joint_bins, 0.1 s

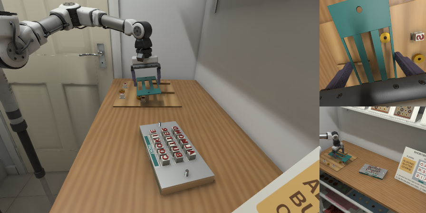R joints -67 109 92 110 77 77 55, 720 83 77, 11 -1 -99, -99 13 -11, 101. Torso joints 628. Base. Camera 571 -640 329, 26 85 -45, 96 -26 5

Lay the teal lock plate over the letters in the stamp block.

140 128 128 129 128 129 113 212 128 128 128 128
